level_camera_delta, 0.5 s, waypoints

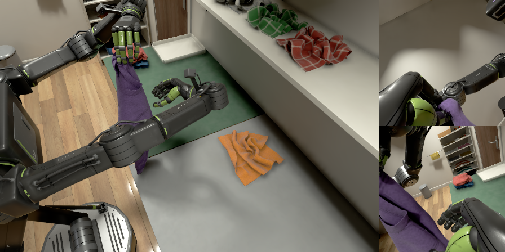R -109 577 618, -86 50 -10, -11 1 99, 43, tips 15 19 124, 21 76 125, 4 77 125, -12 78 122, -28 80 109. L -199 437 634, -1 74 -67, 0 67 74, 0, tips 14 -39 125, 19 -52 126, 4 -50 125, -13 -47 122, -28 -49 109. Base. Camera 1803, 0 76 65, 100 0 0

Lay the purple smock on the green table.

R459510484500499500504t500497500i500501500m500500500r500500500l500500500 L500499499t504470487i500517493m500507496r500500500l500500500 B500500500
